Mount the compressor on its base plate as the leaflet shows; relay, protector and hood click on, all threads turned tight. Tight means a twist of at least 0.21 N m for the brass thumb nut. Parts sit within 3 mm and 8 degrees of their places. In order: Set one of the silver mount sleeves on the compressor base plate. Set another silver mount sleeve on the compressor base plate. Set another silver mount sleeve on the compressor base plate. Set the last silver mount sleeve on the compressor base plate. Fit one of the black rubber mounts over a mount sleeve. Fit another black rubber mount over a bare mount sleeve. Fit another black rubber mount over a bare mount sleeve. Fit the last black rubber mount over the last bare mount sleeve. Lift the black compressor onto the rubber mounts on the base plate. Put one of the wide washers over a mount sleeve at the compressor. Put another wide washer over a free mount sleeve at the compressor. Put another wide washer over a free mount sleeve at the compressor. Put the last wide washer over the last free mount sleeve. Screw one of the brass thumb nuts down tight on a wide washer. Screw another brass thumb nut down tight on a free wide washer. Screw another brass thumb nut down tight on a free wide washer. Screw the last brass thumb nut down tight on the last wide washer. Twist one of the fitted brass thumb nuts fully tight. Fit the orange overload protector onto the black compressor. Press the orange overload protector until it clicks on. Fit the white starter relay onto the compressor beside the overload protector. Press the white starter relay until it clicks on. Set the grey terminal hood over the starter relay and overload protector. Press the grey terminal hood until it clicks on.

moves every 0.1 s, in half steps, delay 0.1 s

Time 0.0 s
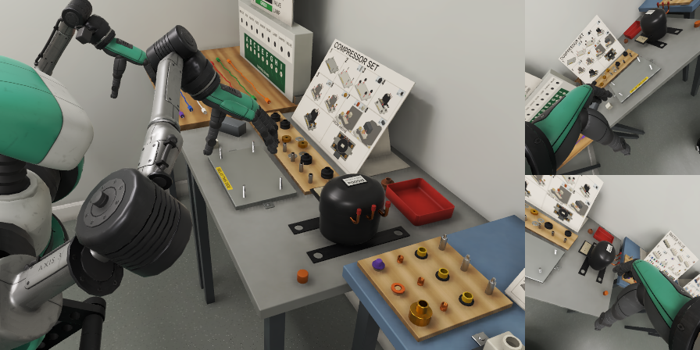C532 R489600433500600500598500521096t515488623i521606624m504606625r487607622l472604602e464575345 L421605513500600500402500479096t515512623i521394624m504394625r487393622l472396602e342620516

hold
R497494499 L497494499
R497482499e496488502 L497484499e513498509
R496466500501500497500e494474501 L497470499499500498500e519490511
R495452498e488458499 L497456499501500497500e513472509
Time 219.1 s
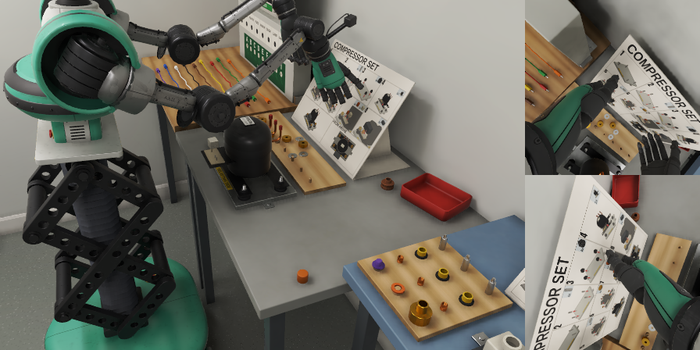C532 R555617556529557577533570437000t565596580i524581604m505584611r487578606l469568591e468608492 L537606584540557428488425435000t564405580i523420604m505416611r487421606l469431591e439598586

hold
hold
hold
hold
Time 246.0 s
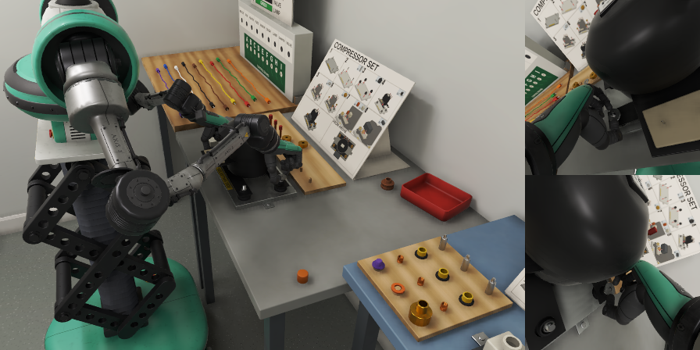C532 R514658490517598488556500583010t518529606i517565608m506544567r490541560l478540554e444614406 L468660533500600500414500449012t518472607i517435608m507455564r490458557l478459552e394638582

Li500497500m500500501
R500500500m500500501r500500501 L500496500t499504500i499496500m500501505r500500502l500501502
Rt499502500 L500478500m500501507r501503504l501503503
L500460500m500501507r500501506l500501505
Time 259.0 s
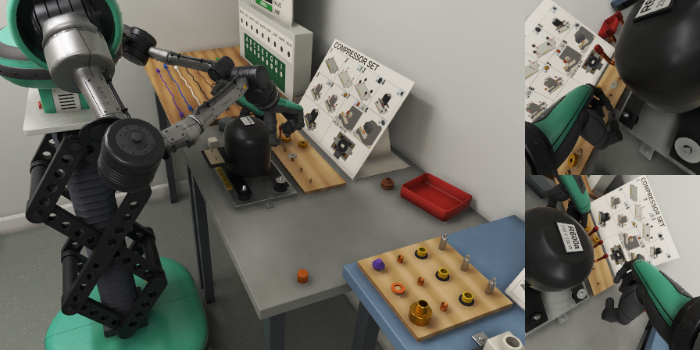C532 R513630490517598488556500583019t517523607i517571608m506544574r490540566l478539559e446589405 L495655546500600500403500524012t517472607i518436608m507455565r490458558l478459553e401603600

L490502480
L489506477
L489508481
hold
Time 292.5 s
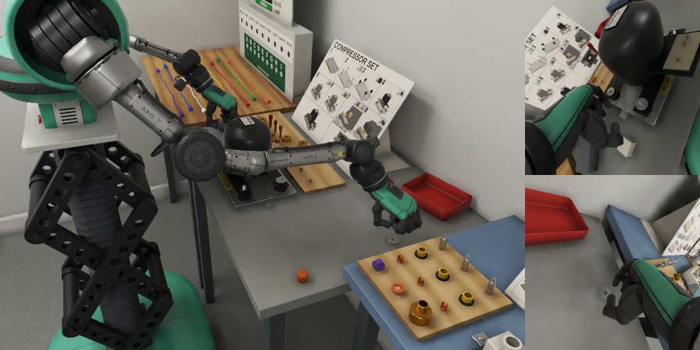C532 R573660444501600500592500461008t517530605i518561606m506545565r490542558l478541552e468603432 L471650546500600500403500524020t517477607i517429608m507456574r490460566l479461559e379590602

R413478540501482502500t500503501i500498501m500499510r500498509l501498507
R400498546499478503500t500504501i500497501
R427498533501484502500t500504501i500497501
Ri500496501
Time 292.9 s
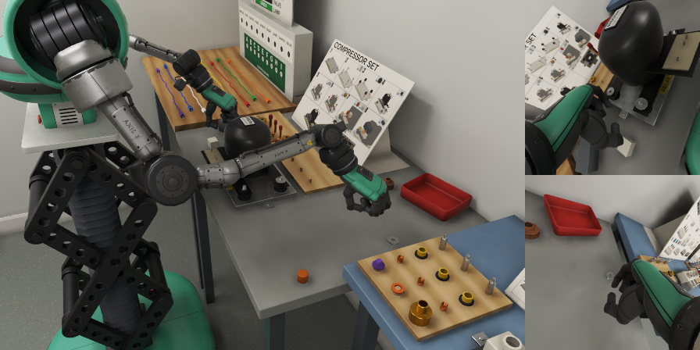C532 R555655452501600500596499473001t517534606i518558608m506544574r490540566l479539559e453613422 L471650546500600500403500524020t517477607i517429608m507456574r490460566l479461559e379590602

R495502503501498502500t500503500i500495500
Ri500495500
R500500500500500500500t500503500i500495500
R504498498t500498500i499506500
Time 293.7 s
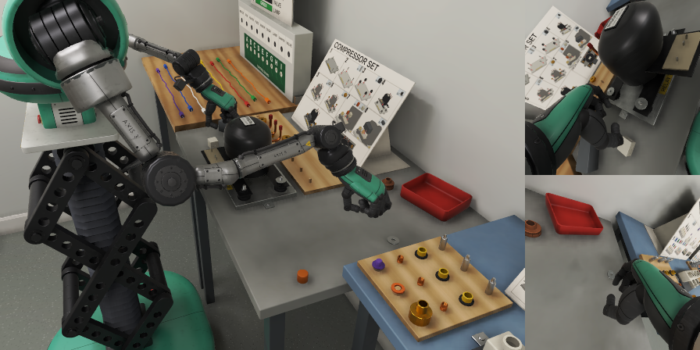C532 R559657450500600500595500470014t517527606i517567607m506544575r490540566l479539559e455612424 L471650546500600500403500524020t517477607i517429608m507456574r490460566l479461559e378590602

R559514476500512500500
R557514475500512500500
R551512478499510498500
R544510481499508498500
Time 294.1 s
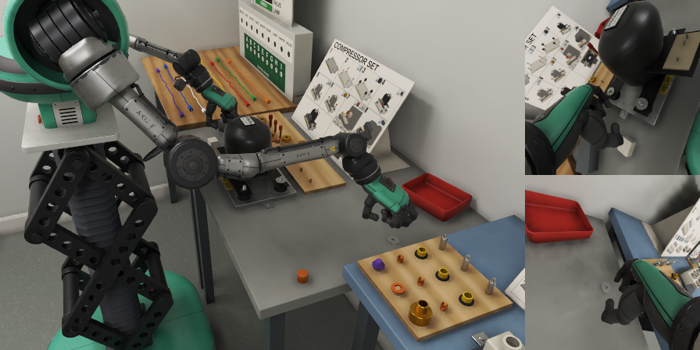C532 R571660445499600500593501462023t516521606i516573608m506544575r490540566l479539559e465606429 L471650546500600500403500524020t517477607i517429608m507456574r490460566l479461559e379590602

R528506489
R510502497500502500500
R500500500
hold
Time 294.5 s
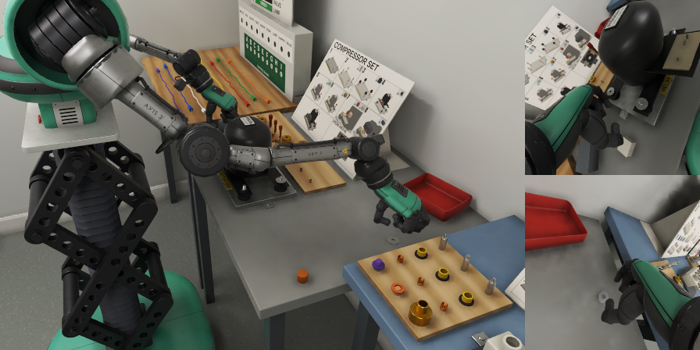C532 R576661443499600500592501460023t516521606i516573608m506544575r490540566l479539559e471601432 L471650546500600500403500524020t517477607i517429608m507456574r490460566l479461559e379590602

hold
R496520500
R493538499
R493548499
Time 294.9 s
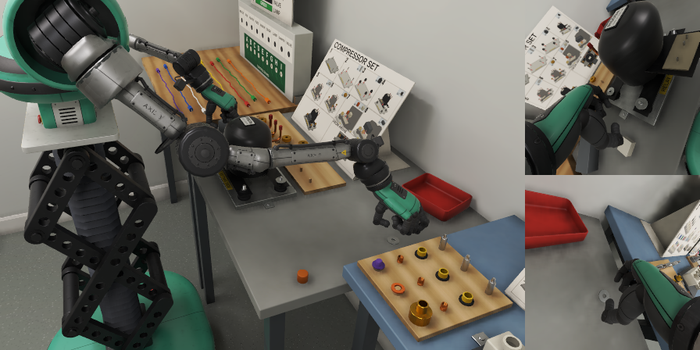C532 R575664443499600500591501460023t516521606i516573608m506544575r490540566l479539559e470601432 L471650546500600500403500524020t517477607i517429608m507456574r490460566l479461559e379590602

R497542499
R500530500
R500518500
hold
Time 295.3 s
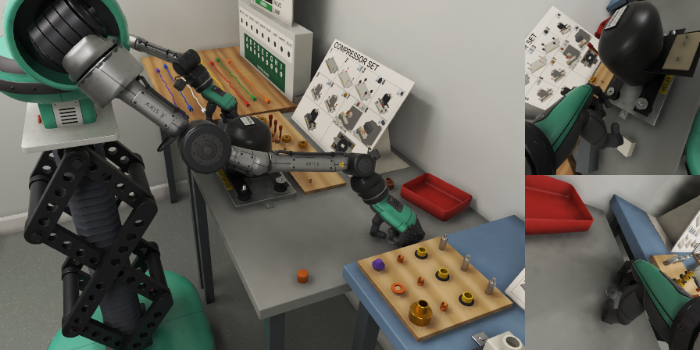C532 R575671443500600500591500460022t516521606i517573607m506544575r490540566l479539559e471601434 L471650546500600500403500524020t517477607i517429608m507456574r490460566l479461559e379590602

R498510501
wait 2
Rt501502500i500498501
R498508501t501505500i500496501
hold
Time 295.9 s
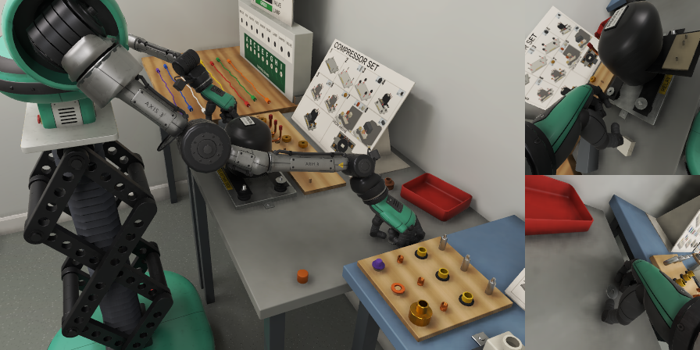C532 R575671443500600500591500460021t516521606i517572607m506544575r490540566l479539559e471601435 L471650546500600500403500524020t517477607i517429608m507456574r490460566l479461559e379590602

Ri501496501
Ri500496501
Rt500502501i500496501
Ri500496501
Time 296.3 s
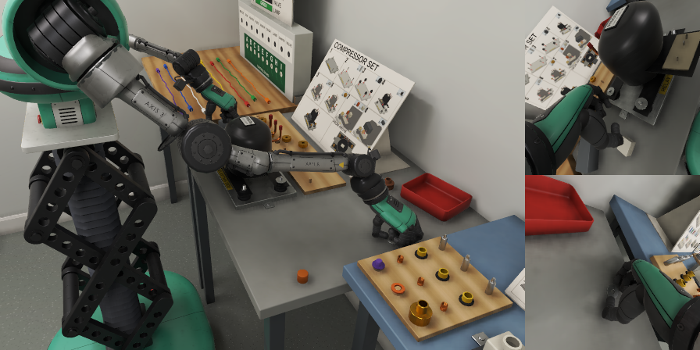C532 R575671443500600500591500460015t517525606i517567607m506544575r490540566l479539559e471601435 L471650546500600500403500524020t517477607i517429608m507456574r490460566l479461559e379590602

Rt501503501i501496501
Rt501504500i500498501
Rt501501500i500499500m500500499r500500499
Rt500503499i500497499m500500497r500500497l500500498
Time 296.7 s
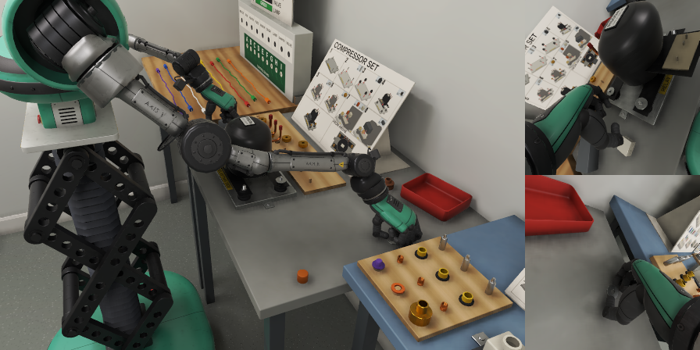C532 R575671443500600500591500460012t517527607i518564608m506544575r490540566l479539559e471601435 L471650546500600500403501524020t517477607i517429608m507456574r490460566l479461559e379590602

hold
Rt501504499i501496499m500500497r500500497l501500497
R497508499m500500497r500500497
Rm500500497l501501498
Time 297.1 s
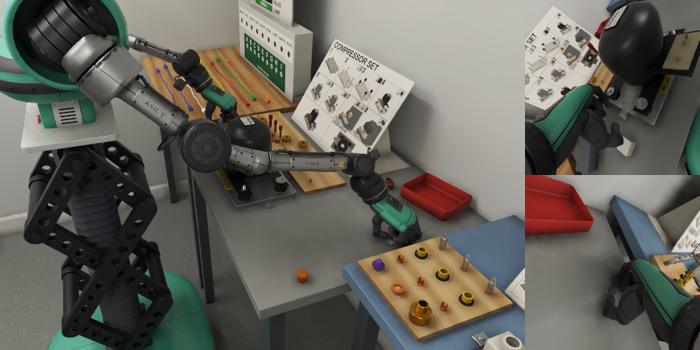C532 R575671443500600500591500460012t517527607i518565607m506544571r490540563l479539557e471601435 L471650546500600500403501524020t517477607i517429608m507456574r490460566l479461559e378590602

Rm500500497r500500497l500500498
hold
Rm500500497r500501497l500500498
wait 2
Rm500501498r500501499l500501499
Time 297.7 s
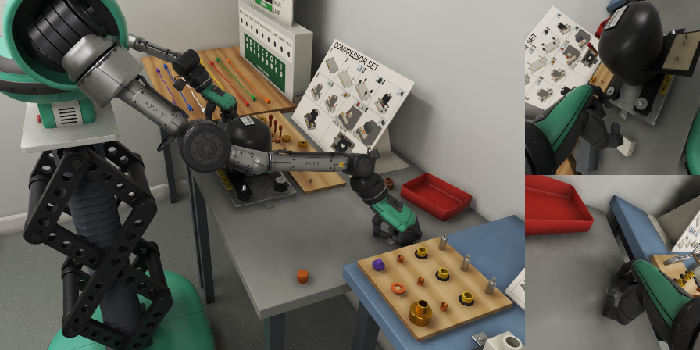C532 R575671443500600500591500460012t517527607i518565607m506544566r490541558l479540553e471601435 L471650546500600500403500524020t517477607i517429608m507456574r490460566l479461559e379590602

R500506500
R500504500
R500502500
R500498500
R500496500
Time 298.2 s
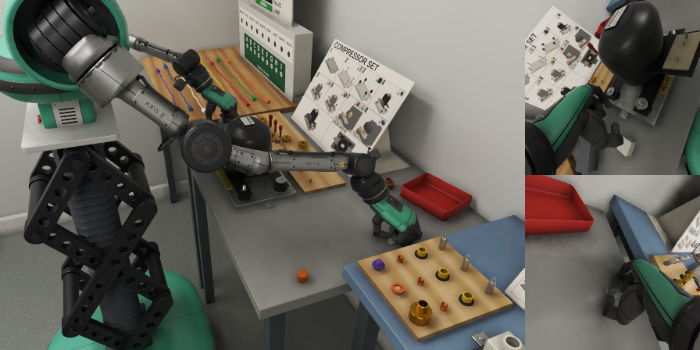C532 R575670443500600500591500460012t517527607i518565607m506545564r490541558l478541553e471601435 L471650546500600500403500524020t517477607i517429608m507456574r490460566l479461559e379590602

R500494500
R500490500
R500486500
R497482499
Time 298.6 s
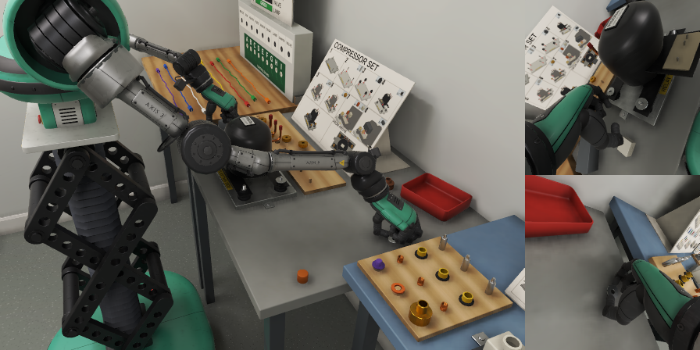C532 R575669443500600500591500460012t517528607i518564608m506545564r490541558l478541553e471601434 L471650546500600500403500524020t517477607i517429608m507456574r490460566l479461559e379590602

R499482498
R499482498
R500488500
hold
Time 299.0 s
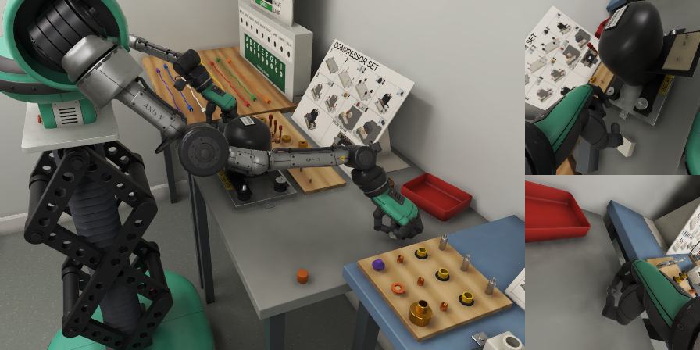C532 R575666443500600500591500460012t517528607i518564608m506545564r490541558l478541553e470602433 L471650546500600500403500524020t517477607i517429608m507456574r490460566l479461559e378590602

hold
R500474500
R498452501
R483448506500498500500
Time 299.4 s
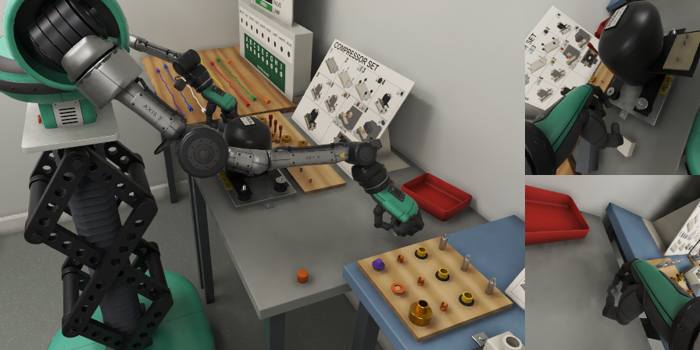C532 R575662443500600500592500460012t517528607i518564608m506545564r490541558l478541553e470602432 L471650546500600500403500524020t517477607i517429608m507456574r490460566l479461559e378590602

R463460515500494500500
R449476522500488500500
R441490526500486500500
R438500528500486500500
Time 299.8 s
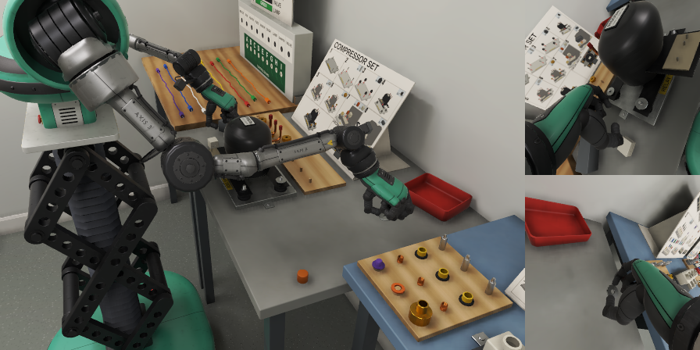C532 R567655447500600500594500465012t517528607i518564608m506545564r490541558l478541553e464607428 L471650546500600500403500524020t517477607i517429608m507456574r490460566l479461559e379590602

R437502530501486502500
R437500530501486502500e457520474
R436500528501488502500
R436500528500488500500
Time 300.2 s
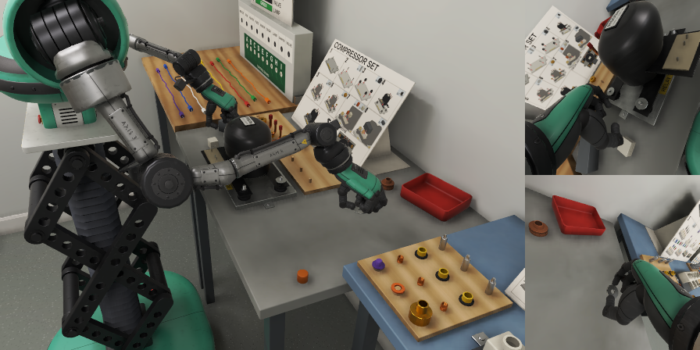C532 R554655453500600500597500474012t517528607i518564608m506545564r490541558l478541553e453613423 L471650546500600500403500524020t517477607i517429608m507456574r490460566l479461559e379590602

R436500528500486500500
R438500528501486502500
R438500528501486502500
R439500529501486502500
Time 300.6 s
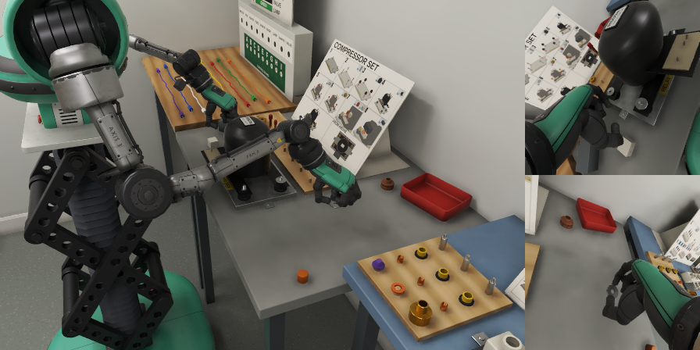C532 R541655459500600500599500483012t517528607i518564608m506545564r490541558l478541553e444616419 L471650546500600500403500524020t517477607i517429608m507456574r490460566l479461559e379590602

R439500529500486500500
R436500528500486500500
R436500528500486500500
R438498528501486502500
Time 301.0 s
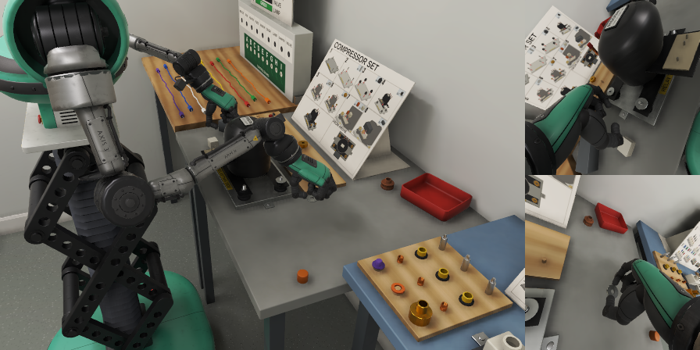C532 R527655465500600500600500494012t517528607i518564608m506545564r490541558l478541553e435618416 L471650546500600500403500524020t517477607i517429608m507456574r490460566l479461559e379590602

R438500528501486502500
R439500529500488500500
R439500529500488500500
R437498530500486500500e472496483
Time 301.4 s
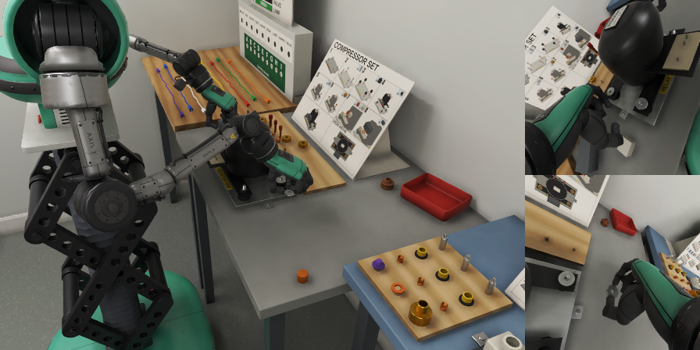C532 R515655471501600500600499503012t517528607i518564608m506545564r490541558l478541553e427618413 L471650546500600500403500524020t517477607i517429608m507456574r490460566l479461559e379590602

R436500528500486500500
R438500528501486502500
R438500528501486502500
R444498527500488500500
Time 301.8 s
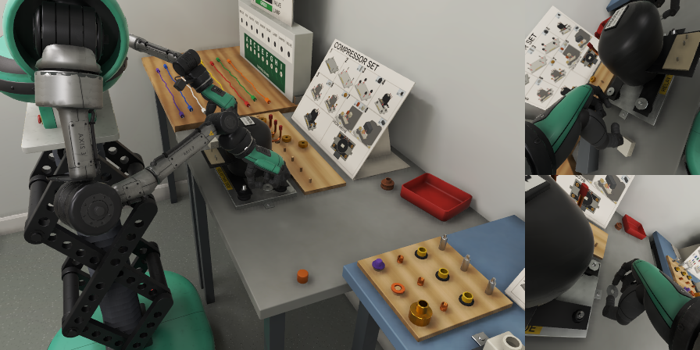C532 R501655477500600500599500513012t517528607i518564608m506545564r490541558l478541553e421617410 L471650546500600500403500524020t517477607i517429608m507456574r490460566l479461559e379590602

R451500523500490500500
R471500514
hold
hold
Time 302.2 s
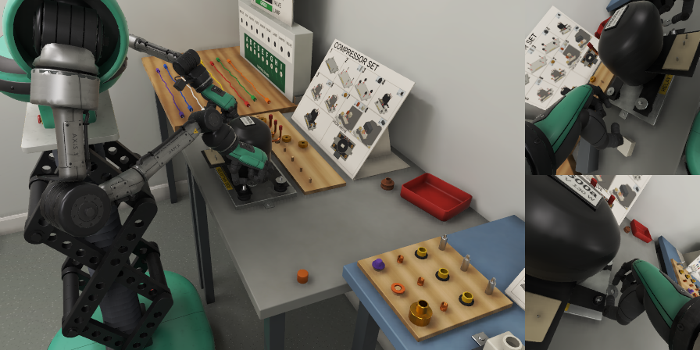C532 R493655480500600500598500519012t517528607i518564608m506545564r490541558l478541553e416617408 L471650546500600500403500524020t517477607i517429608m507456574r490460566l479461559e379590602

hold
hold
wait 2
R487500506
R475502512
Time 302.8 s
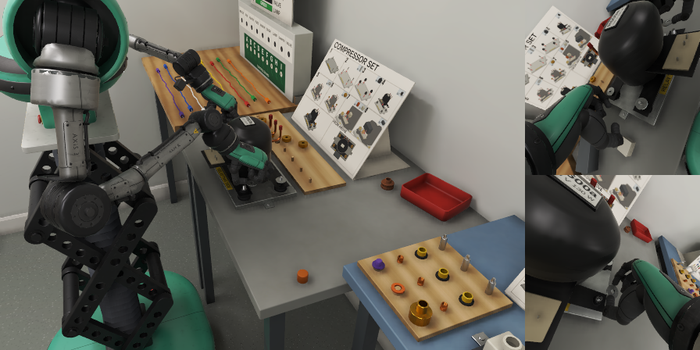C532 R493655480500600500598500519012t517528607i518564608m506545564r490541558l478541553e416617408 L471650546500600500403500524020t517477607i517429608m507456574r490460566l479461559e379590602

R469506515
R477506511
R486504507
hold
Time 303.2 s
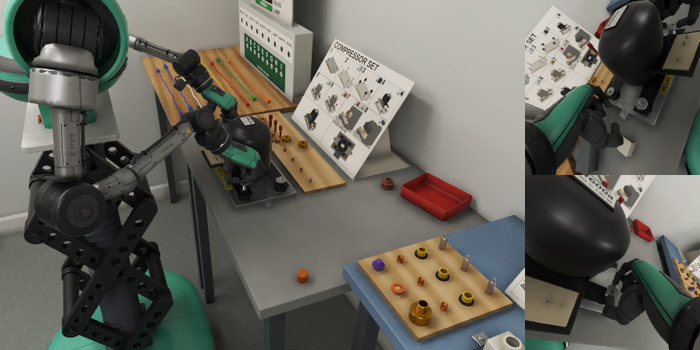C532 R488656483500600500598500519012t517528607i518564608m506545564r490541558l478541553e413617409 L471650546500600500403500524020t517477607i517429608m507456574r490460566l479461559e379590602

hold
hold
hold
R502504499
R505508497
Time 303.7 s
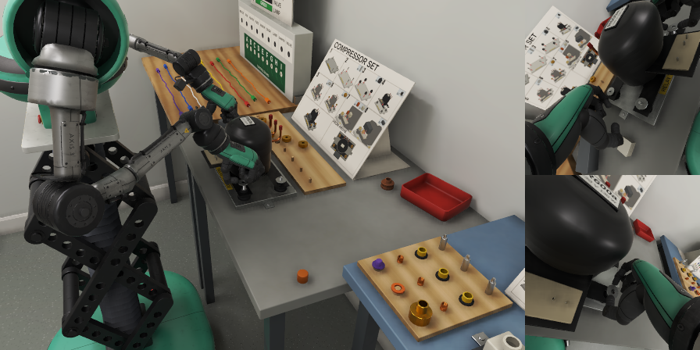C532 R487656483500600500598500519012t517528607i518564608m506545564r490541558l478541553e413617409 L471650546500600500403500524020t517477607i517429608m507456574r490460566l479461559e379590602

R506510495
R505508496
R501508497
R500508500t499504498i500496499r500501499
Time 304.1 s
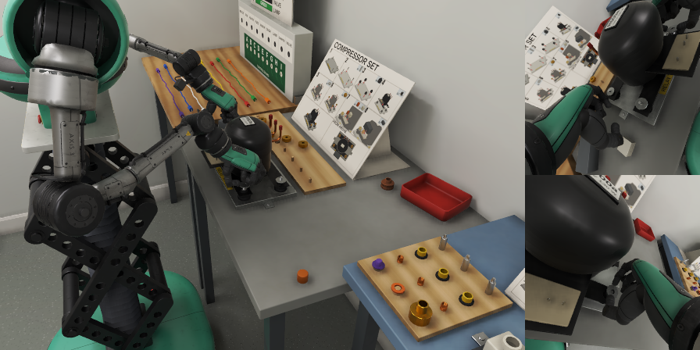C532 R488658483500600500598500519012t518528607i518564608m506545564r490541558l478541553e413617409 L471650546500600500403500524020t517477607i517429608m507456574r490460566l479461559e379590602

hold
hold
Ri501495498
hold
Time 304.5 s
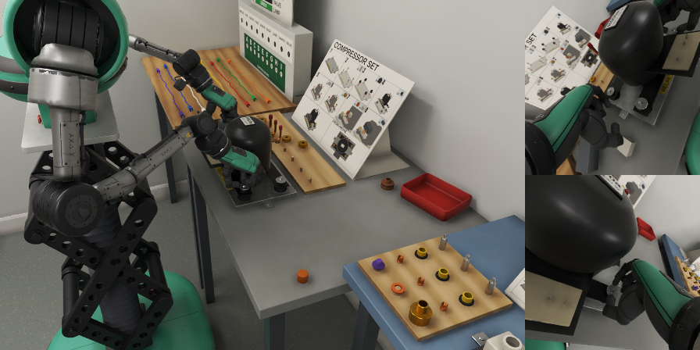C532 R488659483500600500598500519011t517528607i518564608m506545564r490542557l478541552e413617409 L471650546500600500403500524020t517477607i517429608m507456574r490460566l479461559e378590602

hold
Lt500502504i500497506m499500505
Lt501511513i501486515m498496523
Lt501523517i503474516m498473543
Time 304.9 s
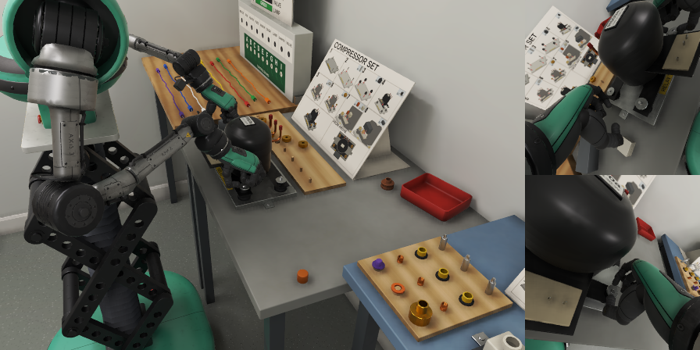C532 R488659483500600500598500519011t517528607i518564608m506545564r490542557l478541552e413617409 L471650546500600500403500524022t517479609i516426612m506457577r490460566l479461559e379590602

Lt499529512i504474509m501448544
Lt499524503i503483501m502444526
Lt498512499i504492499m501465507
Lt498505499m500483500
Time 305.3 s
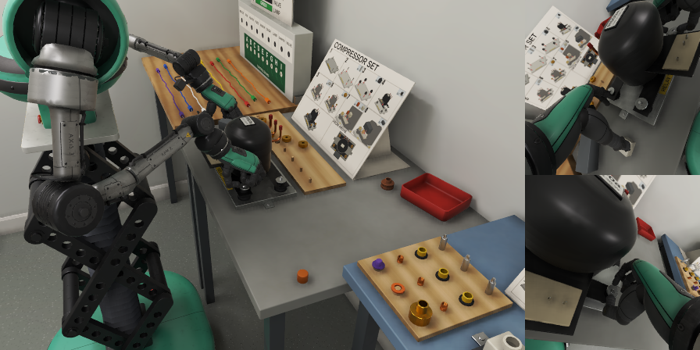C532 R488659483500600500598500519011t517528607i518564608m506545564r490542557l478541552e413617409 L471650546500600500403500524094t517509624i521396625m506404626r490460566l479461559e379590602

hold
Li501500500
hold
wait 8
R500502500 L491500522
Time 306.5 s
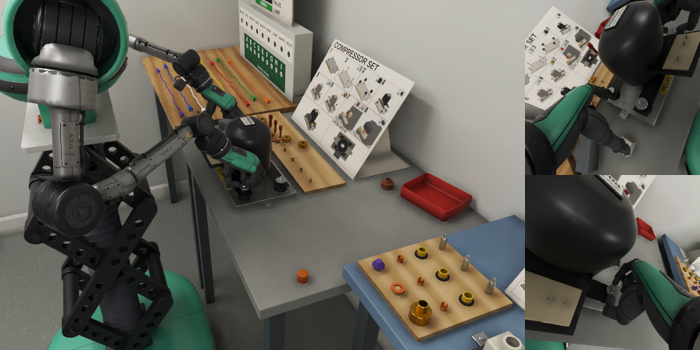C532 R488659483500600500598500519011t517528607i518564608m506545564r490542557l478541552e413617409 L471650546500600500403500524096t515512623i524394624m506394626r490460566l479461559e379590602

R498506501t499502499i500496498 L484500545
R498508501t500501500i500499500 L479500559
Rt500499500i500501500 L479498554
R500502500t500498500 L487498533
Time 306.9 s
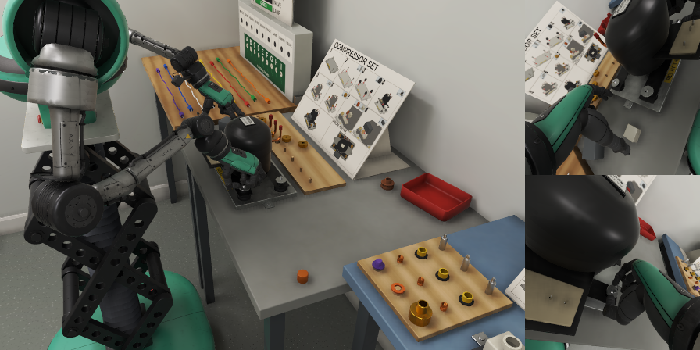C532 R488660483500600500598500519011t517528607i518564608m506545564r490542557l478541552e412617409 L467650555500600500403500524096t515512623i524394624m506394626r490460566l479461559e374585605

Rt500497500i500502500
Rt500496500i500505500m500500502r500499501l500500501 L500500500
R500496500t499496500i499506500m500499505r500499502l500500503
R500480500m500500506r500499506l500499503
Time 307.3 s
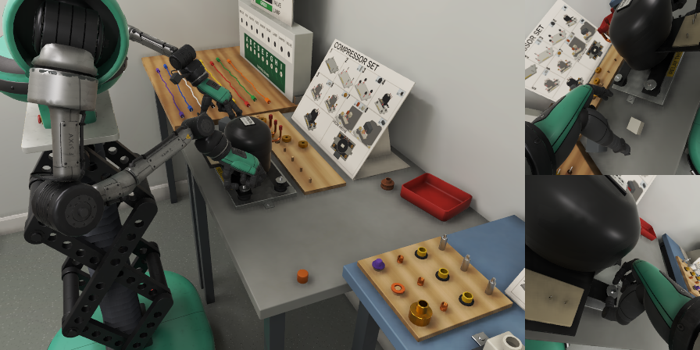C532 R488660483500600500598500519017t517524607i518568608m506545565r490542558l478541553e412617409 L466650558500600500403501524096t515512623i524394624m506394626r490460566l479461559e372581606

R500462500i499502499m500500506l500500503
R500452500m500499505l500500502
R500454500r500500502
R500470500r500500502l500500502
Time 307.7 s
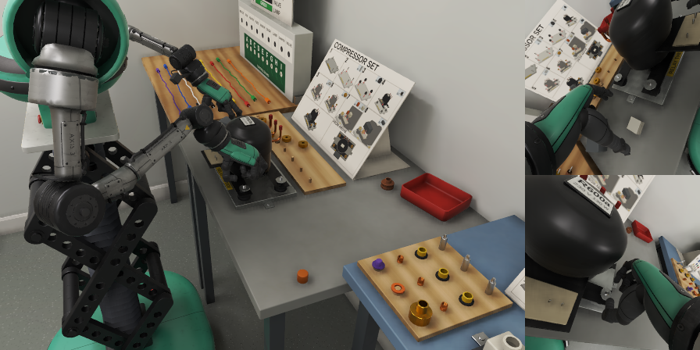C532 R488653483500600500598500519020t516522607i517571608m506544573r490541563l478541557e413617409 L466650558500600500403500524096t515512623i524394624m506394626r490460566l479461559e372581606

R500488500m500500501
Rr500499502l501499503
hold
Rl501499501
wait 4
Rt501499502i500502504m500500502
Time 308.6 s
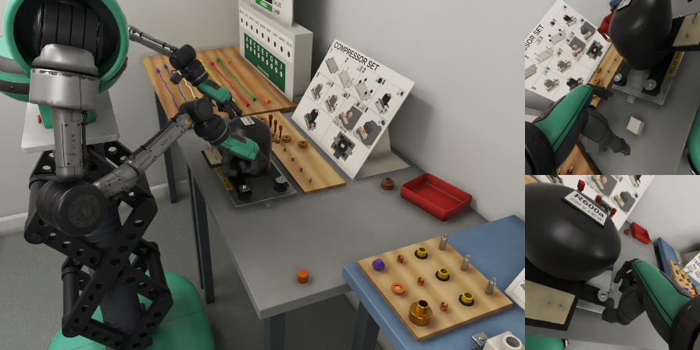C532 R488650483500600500598500519020t516522607i517571607m506543574r490540566l479539560e414617410 L466650558500600500403500524096t515512623i524394624m506394626r490460566l479461559e372581606

Rt501492511i500512514m499503518
Rt503479517i502524517m498518539
Rt499470513i505528511m499551546
Rt498476505i506521503m501554532
Ri505509499m502541510
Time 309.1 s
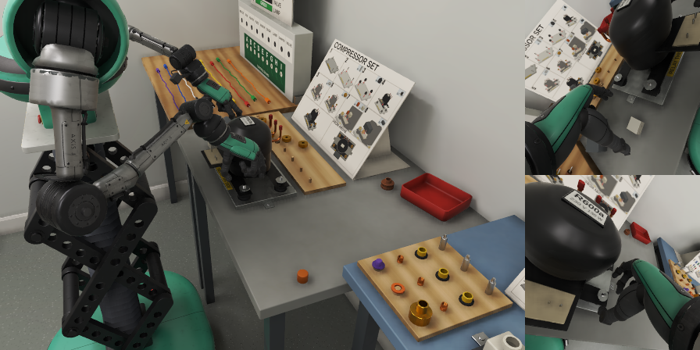C532 R488650483500600500598500519061t518502624i518596625m504562615r490540566l479539560e414617410 L466650558500600500403500524096t515512623i524394624m506394626r490460566l479461559e372581606

Rt498494499i503503499m501520500
hold
hold
hold
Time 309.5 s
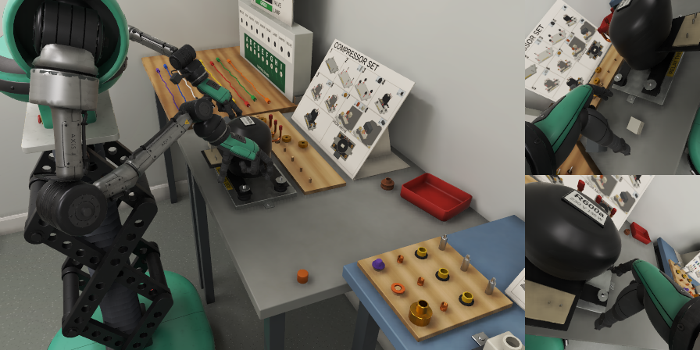C532 R488650483500600500598500519096t515488623i523602626m506605625r490540566l479539560e414617410 L466650558500600500403500524096t515512623i524394624m506394626r490460566l479461559e372581606

hold
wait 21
R508498476e507490477 L510500511500492500500t500492501i500507501m500503499
R519500451 L523500525500484500500t500487501i500513501m500509499
R531500421500498500500 L538500537500476500500t500485501i500515501m500512500
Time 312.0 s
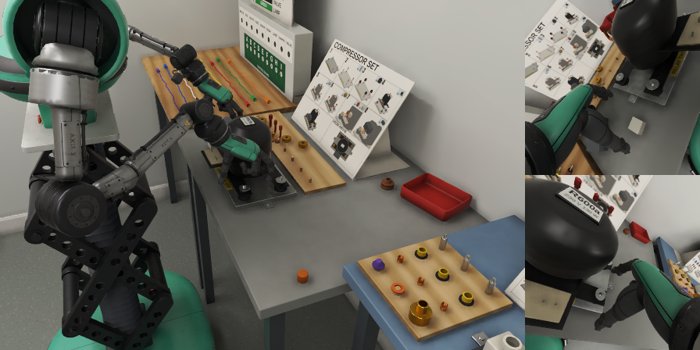C532 R489650480500600500598500519096t515488623i523602626m506606625r490540566l479539560e414617408 L468650559500600500402500521095t515508624i524399625m506396625r490460566l479461559e372582606

R536500405 L548498546501468502500t500487500i500512500m500513500
R534498413 L554498552501464502500t500487500i500512500m500513500
R526498434 L555498554502464499500t500486500i500512500m500512500
R514500464 L555500554502464499500t500486500i500512500m500512500
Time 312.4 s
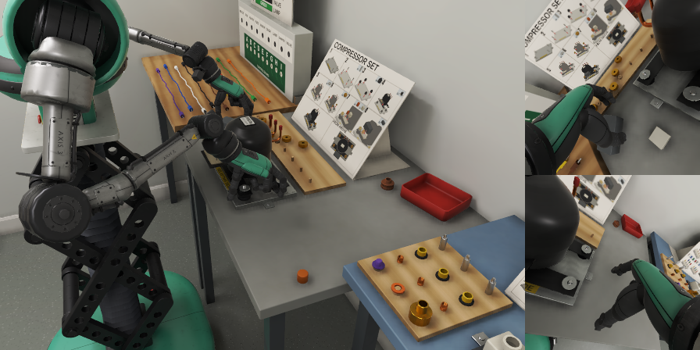C532 R496650461500600501598500519096t515488623i523602626m506606625r490540566l479539560e413608394 L479650570500600500400500495057t515488624i523418625m506414625r490460566l479461559e378587604

L555498554502464499500i500506500m500512500
L554500552500464500500t500498500i500505500m500510500
L555498554502464499500t500498500i500503500m500505500
L554498552502464499500t500499500i500502500m501500500
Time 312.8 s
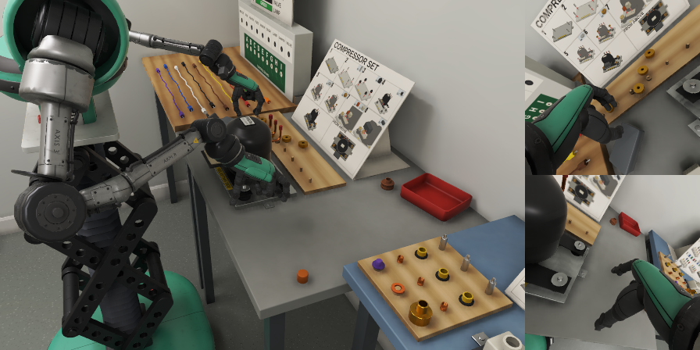C532 R497650460500600500598500519096t515488623i523602626m506606625r490540566l479539560e413607393 L489650580499600499404499472039t515480624i523426625m506426625r490460566l479461559e384591601

L551498551502464499500t500494499i500504499m500501499r500500498l500499498e545512483
L542500542502470499500t500500499i500501500m500501500r501500500l500499500
L530498530502480499500t500496500i500503500m500503500r500500499l501500499
L516498515502490499500t500502501i500499501m500501501r500500501l501500501
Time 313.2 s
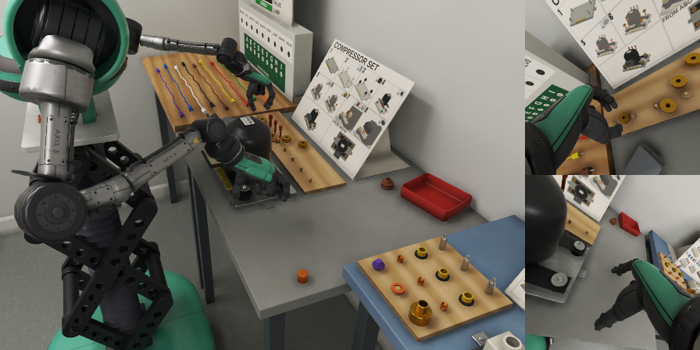C532 R497650460500600500598500519096t515488623i523602626m506606625r490540566l479539560e413607393 L499650590500600500413500451034t515477624i523429625m506427625r490460565l478461559e393594597

L505498506i500499500
Lm500499500l500500501
hold
hold
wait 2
